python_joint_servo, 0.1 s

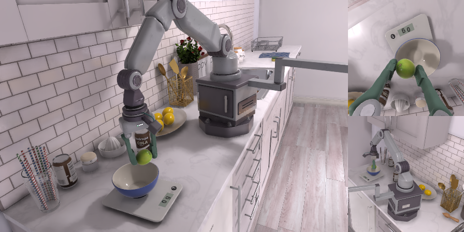R joints -9 56 79 0 46 -63, 492 78 124, -1 -1 -100, 95 -31 -1, 42. Camera 800 580 482, -60 -69 -39, -72 68 -9
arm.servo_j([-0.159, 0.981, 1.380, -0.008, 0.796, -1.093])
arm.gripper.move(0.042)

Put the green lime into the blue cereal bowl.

arm.servo_j([-0.142, 1.075, 1.216, -0.011, 0.856, -1.103])
arm.gripper.move(0.037)
